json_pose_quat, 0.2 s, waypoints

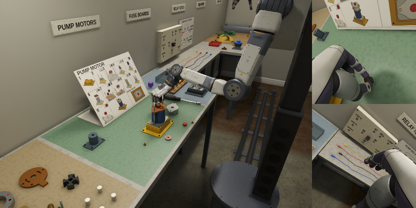R 305 -469 494, 0 0 -100, 100 0 0, 96, tips 15 -12 123, 21 106 124, 4 106 125, -13 107 122, -28 104 102. L 523 307 31, 2 3 -100, -64 -77 -3, 0, tips 15 -36 124, 16 -58 125, 6 -44 68, -9 -40 60, -21 -40 55. Camera 5 1210 608, 44 -76 -48, -86 -51 0
{"right": {"position": [0.305, -0.469, 0.494], "rotation": [0.000, 0.707, 0.707, 0.000], "gripper": 0.096, "thumb": [0.015, -0.012, 0.123], "index": [0.021, 0.106, 0.124], "middle": [0.004, 0.106, 0.125], "ring": [-0.013, 0.107, 0.122], "little": [-0.028, 0.104, 0.102]}, "left": {"position": [0.523, 0.307, 0.031], "rotation": [0.016, -0.940, 0.339, -0.006], "gripper": 0.000, "thumb": [0.015, -0.036, 0.124], "index": [0.016, -0.058, 0.125], "middle": [0.006, -0.044, 0.068], "ring": [-0.009, -0.040, 0.060], "little": [-0.021, -0.040, 0.055]}}

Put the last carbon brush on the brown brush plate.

{"right": {"position": [0.305, -0.470, 0.494]}, "left": {"position": [0.523, 0.307, 0.041], "thumb": [0.016, -0.049, 0.120], "index": [0.018, -0.048, 0.122], "middle": [0.006, -0.044, 0.065], "ring": [-0.009, -0.040, 0.058], "little": [-0.021, -0.039, 0.054]}}
